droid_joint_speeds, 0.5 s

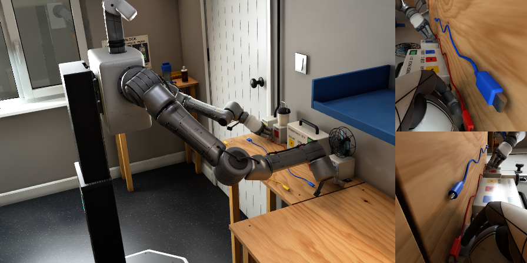R joints 29 42 -20 67 96 -43 -124, 767 -393 12, 79 -1 -61, 2 100 0, 16, tips 16 28 123, 17 74 124, 6 47 81, -11 44 72. L joints 40 35 -62 79 38 -14 -47, 768 119 11, 79 -1 -61, 1 100 0, 16, tips 16 -28 122, 18 -73 123, 7 -47 80, -11 -43 72. Torso joints 783. Camera -212 -1528 845, 32 87 -38, 93 -37 -7

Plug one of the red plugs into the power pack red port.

[-0.05, 0.03, 0.06, 0.02, 0.13, -0.19, -0.21, 0.85, 0.000, 0.000, 0.000, 0.000, 0.000, 0.000, 0.000, 0.000, 0.000, 0.000, 0.000, 0.000, 0.07, 0.15, -0.23, 0.13, 0.16, 0.16, -0.07, 0.85, 0.000, 0.000, 0.000, 0.000, 0.000, 0.000, 0.000, 0.000, 0.000, 0.000, 0.000, 0.000, 0.000]
